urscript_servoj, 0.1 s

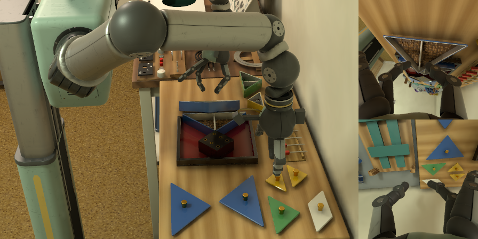R joints -34 134 29 102 -68 32 43, 513 -385 255, 0 0 -100, 0 100 0, 40, tips 0 -30 145, 23 100 131, 0 28 146, -23 100 131. L joints 100 64 -115 113 -61 26 -46, 410 232 93, -22 -46 -86, 97 -16 -16, 29, tips 0 24 145, 23 -103 129, 0 -23 147, -23 -102 129. Torso joints 768. Camera 306 -1386 1036, 0 84 -55, 100 -3 -4
servoj([-0.5943, 2.3470, 0.5102, 1.7879, -1.1832, 0.5511, 0.7516]) # right
rq_move(174) # right
set_thumb([0.000, -0.030, 0.145]) # right
set_index([0.023, 0.100, 0.131]) # right
set_middle([0.000, 0.028, 0.146]) # right
set_ring([-0.023, 0.100, 0.131]) # right
servoj([1.7479, 1.1181, -2.0115, 1.9791, -1.0574, 0.4494, -0.8016]) # left
rq_move(196) # left
set_thumb([0.000, 0.024, 0.145]) # left
set_index([0.023, -0.103, 0.129]) # left
set_middle([0.000, -0.023, 0.147]) # left
set_ring([-0.023, -0.102, 0.129]) # left
set_torso([0.768])

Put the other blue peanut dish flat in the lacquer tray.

servoj([-0.5933, 2.3466, 0.5102, 1.7890, -1.1838, 0.5507, 0.7519]) # right
set_index([0.023, 0.104, 0.127]) # right
set_middle([0.000, 0.028, 0.147]) # right
set_ring([-0.023, 0.104, 0.127]) # right
servoj([1.7097, 1.1049, -2.0211, 1.9582, -1.0297, 0.4229, -0.8221]) # left
rq_move(195) # left
set_thumb([0.000, 0.025, 0.145]) # left
set_index([0.023, -0.102, 0.129]) # left
set_ring([-0.023, -0.103, 0.129]) # left
